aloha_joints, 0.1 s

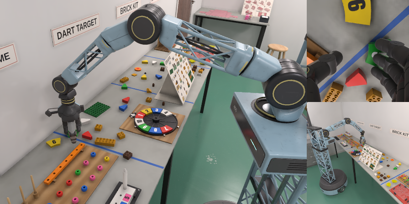R joints 14 69 -1 66 4 46 53, 865 -207 31, -2 3 -100, 33 -94 -4, 57, tips 0 -41 176, 30 39 178, 0 39 178, -30 39 178. Torso joints 633. Base. Camera 521 734 826, -3 -85 -53, -100 0 6
[0.249, 1.207, -0.023, 1.153, 0.070, 0.806, 0.925, 0.37, 0.000, -0.041, 0.176, 0.030, 0.039, 0.178, 0.000, 0.039, 0.178, -0.030, 0.039, 0.178, 0.633, 0.000, 0.000, 0.000]

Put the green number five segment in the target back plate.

[0.252, 1.195, -0.024, 1.157, 0.072, 0.814, 0.924, 0.37, 0.000, -0.041, 0.176, 0.030, 0.039, 0.178, 0.000, 0.039, 0.178, -0.030, 0.039, 0.178, 0.633, 0.000, 0.000, 0.000]
